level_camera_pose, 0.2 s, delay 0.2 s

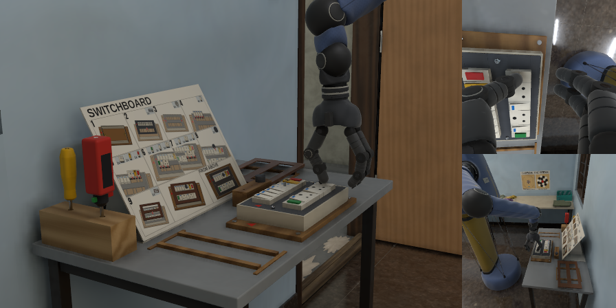R 240 386 1381, 6 100 -4, 84 -7 -53, 54, tips 0 -39 176, 15 37 178, -15 37 178. Camera 467, 0 23 97, 100 2 0
R560597595506600496584493447054t500500500i500500500m500500500

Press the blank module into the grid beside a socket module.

R560599595508600495584491447053t500501501i500499500
